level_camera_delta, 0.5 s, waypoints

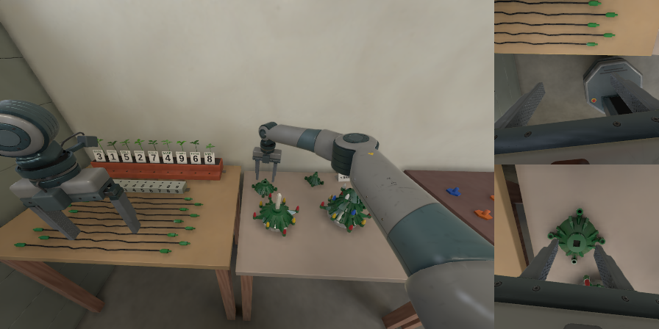R 94 549 654, 0 100 -1, 97 0 -23, 70. L -342 357 233, 0 100 0, 99 0 12, 128. Base. Camera 1371, 0 58 82, 100 0 0

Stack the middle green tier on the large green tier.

R501526502500500500500 L500500500500500500500 B500500500
